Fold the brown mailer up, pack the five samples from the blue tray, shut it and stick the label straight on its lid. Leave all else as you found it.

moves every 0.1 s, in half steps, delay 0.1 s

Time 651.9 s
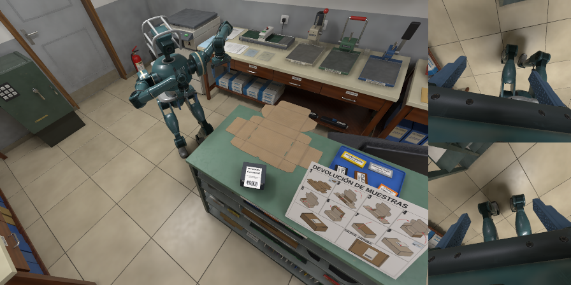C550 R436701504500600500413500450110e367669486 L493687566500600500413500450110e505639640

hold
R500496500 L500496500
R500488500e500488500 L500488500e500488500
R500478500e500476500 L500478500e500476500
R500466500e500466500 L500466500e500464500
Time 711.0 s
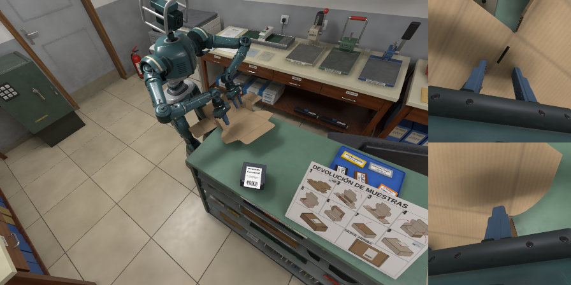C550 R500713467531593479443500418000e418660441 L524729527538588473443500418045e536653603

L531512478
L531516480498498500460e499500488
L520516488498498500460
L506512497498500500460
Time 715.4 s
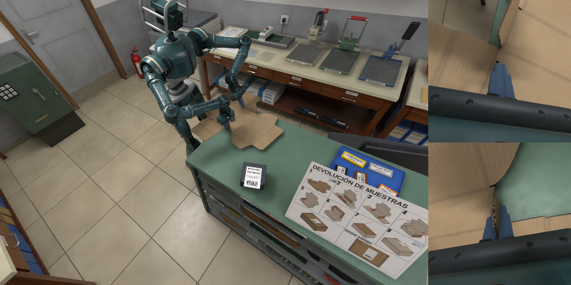C550 R499727470505600495427500431002e426666446 L529724523538589473442500418000e537649603

R507500491500498500500 L483466488503502504500
R515500480500494500500 L469492476509502509520e499488460
R522500470500490500500 L464504461510500513500e497494445
R526500465500488500500 L465506455510500513540e492498437
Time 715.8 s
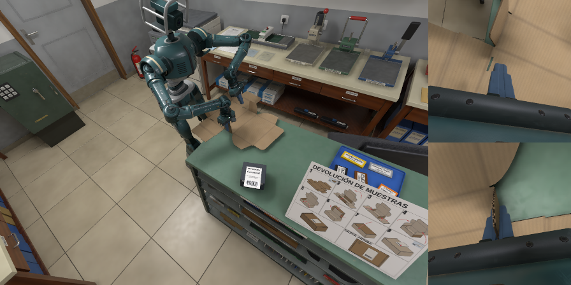C550 R501727467505600495429500429002e427666447 L525719519534591476442501419005e537647596

R531500461500488500500 L466506451510498513540
R531500459498488500500 L468508450510498513540
R529500461498488498500 L468512448508498515540
R526500467500490498500 L468514450508500515540
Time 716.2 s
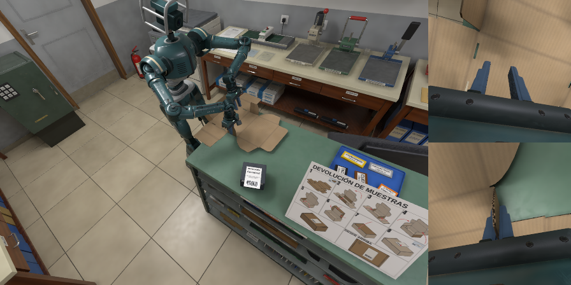C550 R508727458505600496437500422002e431665448 L517721507523596485443501418046e534648582

R522500472500492500500 L467514454508502513540
R517500480500492500500 L469514460506502513540
R510500487 L481510475503502508540
L493504491502502502532
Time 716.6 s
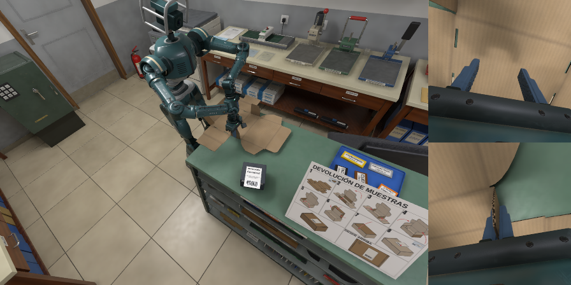C550 R512727454506600497442501419002e434664450 L511723499514598490442500419082e530652573

hold
hold
hold
hold
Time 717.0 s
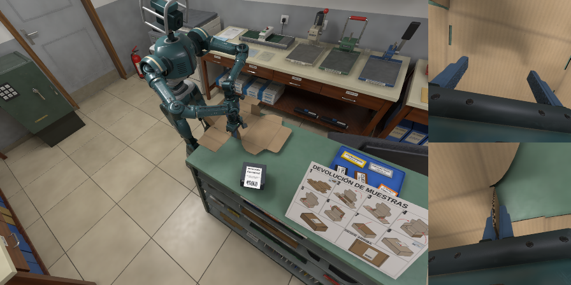C550 R512727454506600496442501419002e434664450 L511724499514598490441500419105e530652573

hold
R498500502 L500500502
hold
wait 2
L513520494
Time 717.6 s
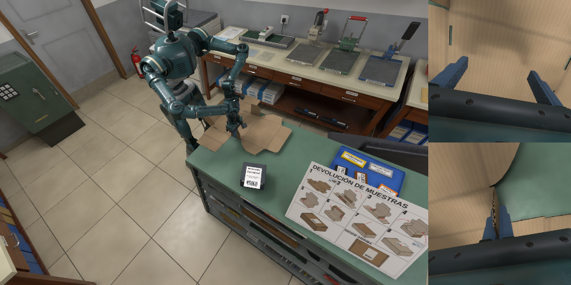C550 R512727454506600496442501419002e434664450 L511724499514598490441500419105e530652573

L526540487
L519540490e495516495
R500500500500500500516 L506528497e497508496
L500522500
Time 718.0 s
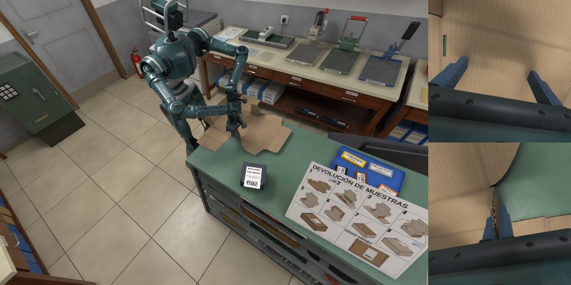C550 R512727454506600496442501419002e434664450 L514731498514598490441500419105e529655572

R502498498 L500524500
R518496486498500500500 L500526500
R533492476498500498500
R540492471497500496500
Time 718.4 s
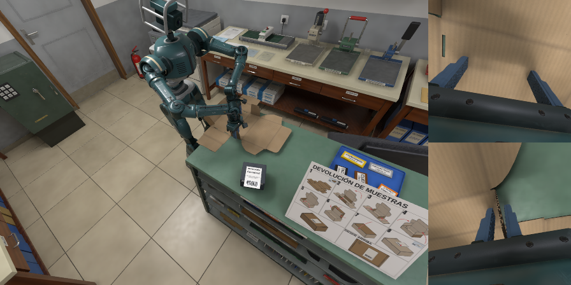C550 R516726451507600495442500419018e436663451 L514731498515598490441501419105e528655571

R540492471
R540490471497502496500
R536490472
R522494483498500498500
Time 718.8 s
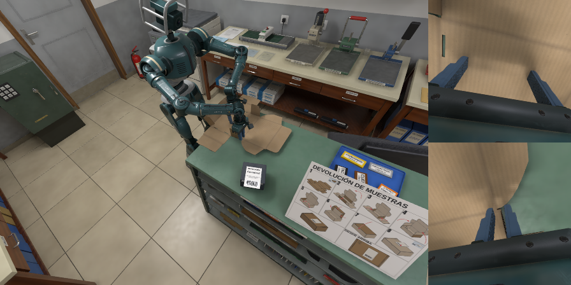C550 R523724446509599493441500419018e443661456 L514731498515598490441501419105e528655571

hold
hold
R502504496500500500482
hold
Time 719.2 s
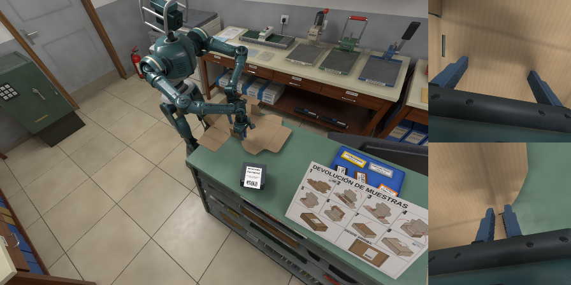C550 R524723445510599493441500419017e444661456 L514731498515598490441501419105e528655571

hold
hold
hold
hold
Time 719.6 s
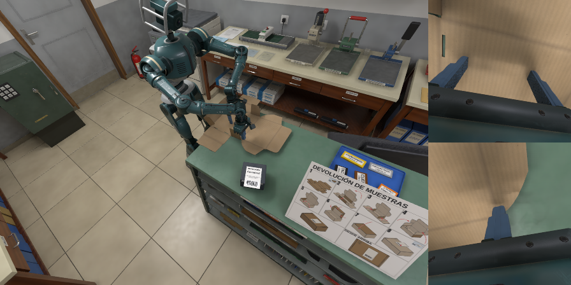C550 R524723445510599493441500419000e444661457 L514731498515598490441501419105e528655571

hold
hold
R504504497
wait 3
R489498507e484494484
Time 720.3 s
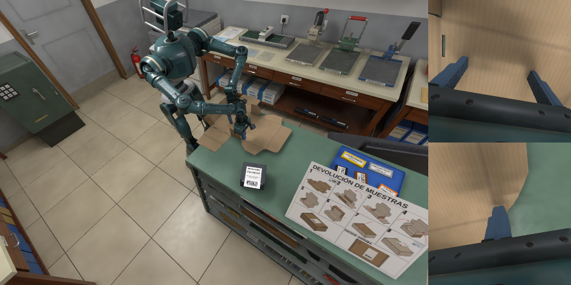C550 R524724445510599493441500419000e444661457 L514731498515598490441501419105e528655571

R474494517
R472482517
R478472513
R480472516
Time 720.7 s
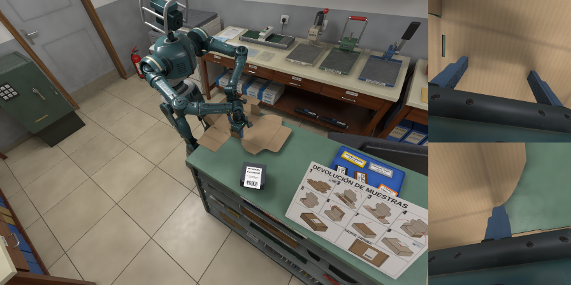C550 R519720448511599492441500419000e438659451 L514731498515598490441501419105e528655571

R476474517500500500500
R472478519498500498500
R472484519497500496500
R480496516
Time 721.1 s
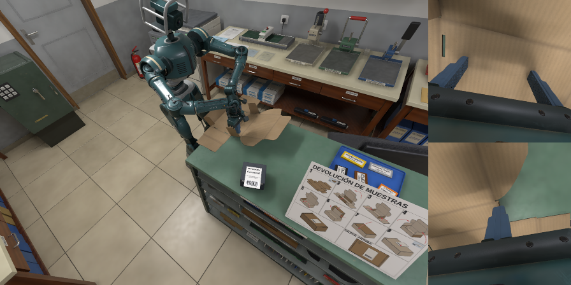C550 R514712452515598489441500419000e432658446 L514731498515598490441501419105e528655571

hold
hold
hold
R489506507500500500500
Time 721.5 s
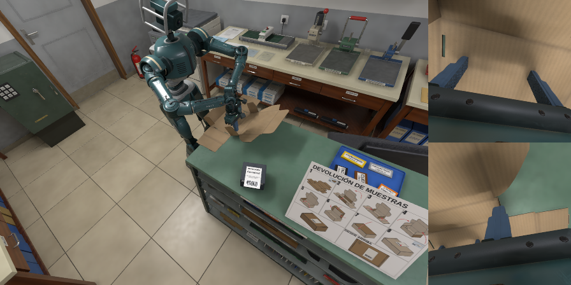C550 R513712452516598489441500419000e431658446 L514731498515598490441501419105e528655571

R480502514498500498500
R476502515496500498500 L500524500498500502500
R476504515496500498500
R476506515498500498500
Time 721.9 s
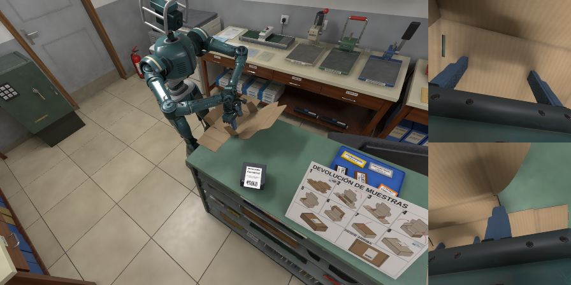C550 R510710455519597486441500419000e426658443 L514731498515598490441501419105e528655571

R476508515499500496500
R476510515497500496500e479502491
R476512515496500498500e479500491
R478514515498500498500e483502494
